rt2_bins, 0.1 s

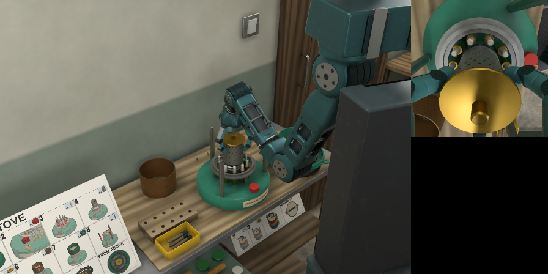R 484 118 199, 1 0 -100, -99 11 -1, 66, tips 0 -42 152, 36 21 152, -35 20 152. Base. Camera -667 501 1008, 82 -20 -54, -26 -97 -3

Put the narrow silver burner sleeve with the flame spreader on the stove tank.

0 128 128 128 128 128 128 167 128 128 128 128 128 128 128 128 128 128 128 128
